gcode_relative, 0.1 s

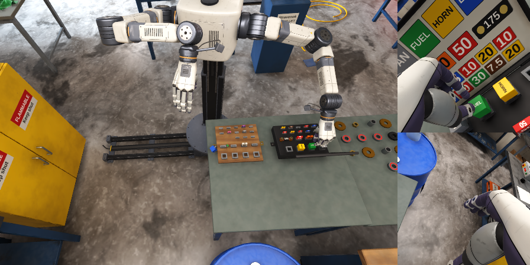R 521 18 1381, 0 0 -100, 100 0 0, 96, tips 15 -12 123, 21 106 124, 4 106 125, -13 107 122, -28 104 102. L 394 624 1002, 6 1 -100, -99 -16 -6, 1, tips 15 -35 124, 16 -59 126, 6 -44 74, -10 -40 66, -22 -39 60. Base. Camera 1023 181 2019, -48 -14 -86, -21 98 -4

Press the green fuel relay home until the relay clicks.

T2 G91 G1 X0.5 Y0.2 Z-1.7 A-0.4 B1.3 C1.6 S0.6
